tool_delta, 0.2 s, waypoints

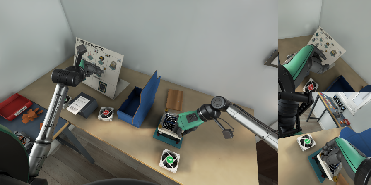R 199 591 278, -1 100 2, -99 -1 -11, 4, tips 13 36 125, 24 56 126, 6 54 122, -10 40 66, -21 39 59. L -188 405 513, 57 64 52, 68 0 -74, 8, tips 15 -31 124, 15 -63 125, 7 -44 75, -10 -40 66, -21 -39 60. Base. Head 15 48. Camera 712, 0 74 67, 100 0 0

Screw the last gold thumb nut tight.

R501496517501502533501t502503500i500501500m501504505r500500500l500500500 L501499503500500500501t500501500i500501500m500500500r500500499l500500499 B500500500 E499500
